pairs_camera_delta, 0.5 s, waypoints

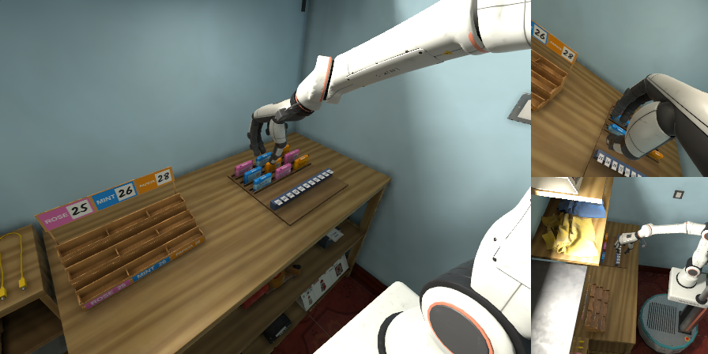R 2 -69 734, -10 76 65, -66 -54 53, 35, tips 21 39 176, 33 95 178, 9 94 178, -14 57 94, -30 55 84. Base. Camera 1493, 4 -81 -59

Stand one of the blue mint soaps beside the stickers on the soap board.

position x=+0 y=+0 z=+1 rotation rx=+0.1 ry=+0.0 rz=+0.0 grip=+1 thumb thumb_x=+0 thumb_y=-1 thumb_z=+0 index index_x=+0 index_y=+0 index_z=+0 middle middle_x=+0 middle_y=+0 middle_z=+0 ring ring_x=+0 ring_y=+0 ring_z=+0 little little_x=+0 little_y=+0 little_z=+0 | base forward=+42 left=-100 turn_left=+0.5
